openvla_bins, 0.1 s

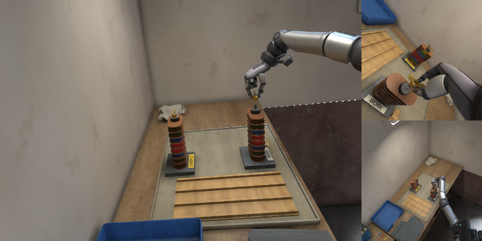R 261 -91 1079, 11 92 37, -99 7 12, 4, tips 13 28 104, 13 51 105, 6 38 54, -8 36 48. Base. Camera 622, -11 -92 -38

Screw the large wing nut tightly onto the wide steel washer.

128 128 128 128 128 128 0 129 130 128 129 127 128 128 128 128 128 128 128 128 128 128
